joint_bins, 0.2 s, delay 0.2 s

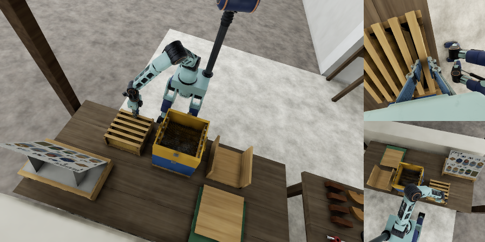R joints 7 45 -38 114 -134 -37 14, 378 -270 124, 0 0 -100, -100 0 0, 21. Torso joints 361. Base. Camera 1046 104 1228, -55 -3 -83, -28 95 15

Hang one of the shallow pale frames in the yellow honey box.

125 125 125 129 125 125 130 0 128 128 128 128
